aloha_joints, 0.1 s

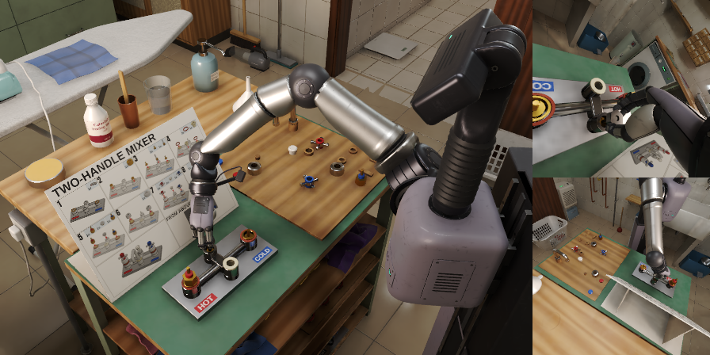R joints 126 24 11 83 17 -52 -114, 514 -151 90, 0 0 -100, 0 100 0, 21, tips 13 22 104, 20 56 105, 5 56 106, -8 36 47. Torso joints 749. Base. Camera 302 625 1000, 7 -74 -67, -100 -9 -1
[2.191, 0.422, 0.188, 1.444, 0.298, -0.905, -1.984, 0.26, 0.013, 0.022, 0.104, 0.020, 0.056, 0.105, 0.005, 0.056, 0.106, -0.008, 0.036, 0.047, 0.749, 0.000, 0.000, 0.000]

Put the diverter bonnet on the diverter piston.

[2.169, 0.422, 0.195, 1.437, 0.299, -0.893, -1.992, 0.08, 0.013, 0.036, 0.100, 0.019, 0.051, 0.104, 0.005, 0.048, 0.102, -0.008, 0.036, 0.048, 0.749, 0.000, 0.000, 0.000]
